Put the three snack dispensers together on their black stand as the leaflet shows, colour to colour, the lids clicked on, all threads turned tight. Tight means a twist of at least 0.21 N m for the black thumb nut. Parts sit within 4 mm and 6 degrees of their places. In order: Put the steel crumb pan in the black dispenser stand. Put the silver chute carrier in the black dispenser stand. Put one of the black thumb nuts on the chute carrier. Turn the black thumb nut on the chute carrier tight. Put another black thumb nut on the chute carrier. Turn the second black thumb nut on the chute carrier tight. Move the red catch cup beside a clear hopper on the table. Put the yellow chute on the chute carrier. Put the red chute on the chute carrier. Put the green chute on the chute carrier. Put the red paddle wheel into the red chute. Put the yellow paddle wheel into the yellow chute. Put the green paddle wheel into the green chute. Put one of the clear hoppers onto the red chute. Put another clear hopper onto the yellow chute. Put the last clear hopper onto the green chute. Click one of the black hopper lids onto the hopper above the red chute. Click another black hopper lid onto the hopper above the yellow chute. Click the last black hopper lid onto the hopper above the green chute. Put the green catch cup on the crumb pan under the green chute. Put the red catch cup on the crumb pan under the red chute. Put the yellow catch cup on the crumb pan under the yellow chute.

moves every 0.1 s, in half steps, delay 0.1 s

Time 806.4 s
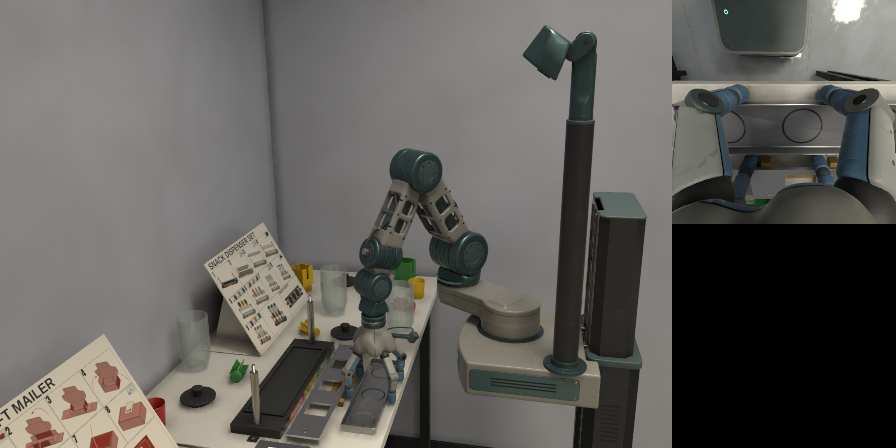C516 R518709611500600500413500451123t500430658i570500657m500571658r431500657e545580629

Rt500504500i495500500r506500500
Rt500504500i499500500m500495500r506500500
Rt500499500m500495500r501500500
Rt500500499i499500500m500499500r502500500
Rt500509500i485500500m500488500r514500500
Rt500518500i472500499m500476499r527500499
Rt500524499i463500496m500466496r536500495
R500494500r536500495
R500486500m500467496
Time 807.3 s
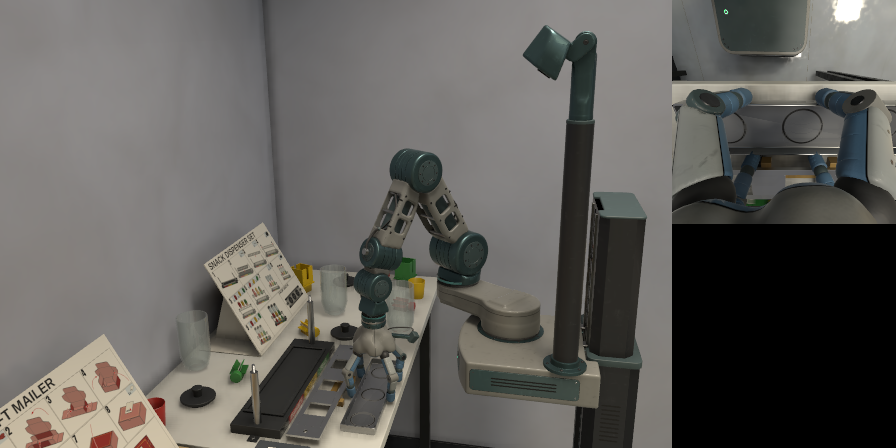C516 R518709611500600500413500451113t500434657i566500658m500566658r435500657e545580629

R498472501
R492460503
R477452506
R457454511
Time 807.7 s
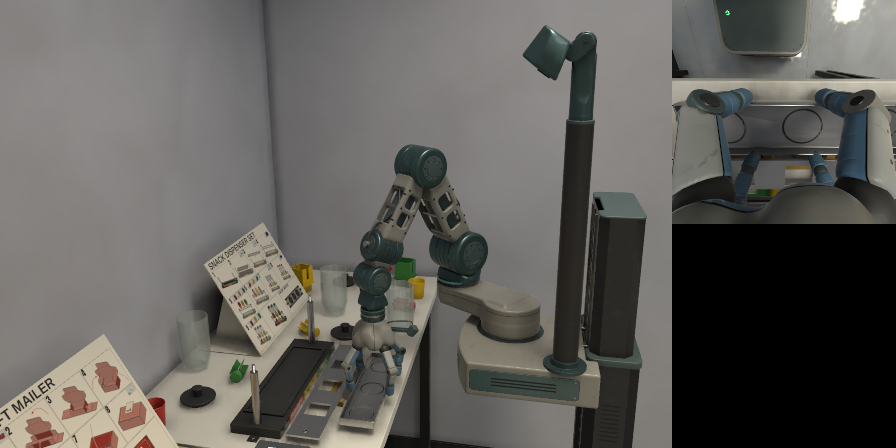C516 R517704611500600500413500451113t500434657i566500658m500565658r435500657e549577631

R434458517
R417462523
R407468526502500499500
R406476527
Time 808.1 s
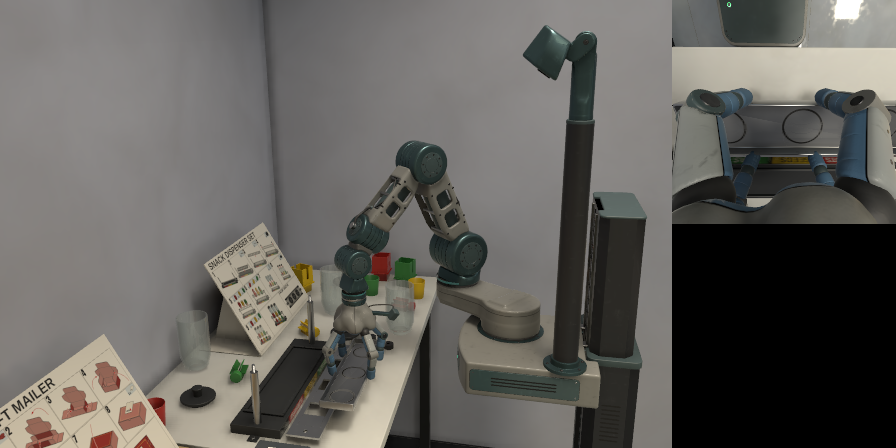C516 R501694615501600500413500450113t500434657i566500658m500565658r435500657e546577635

R403482525
R403488525
R406494527
R409502525
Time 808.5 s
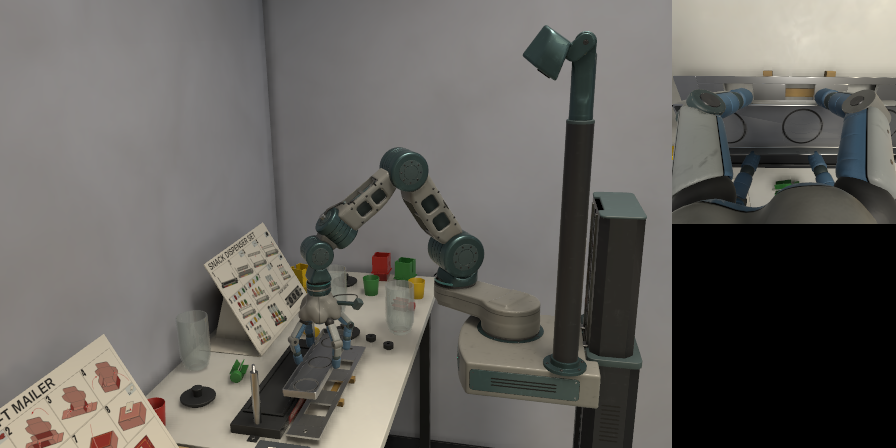C516 R480690621501600500413501450113t500434657i566500658m500565658r435500657e534583635

R424512520e451538505
R442520516
R465526510
R484528503
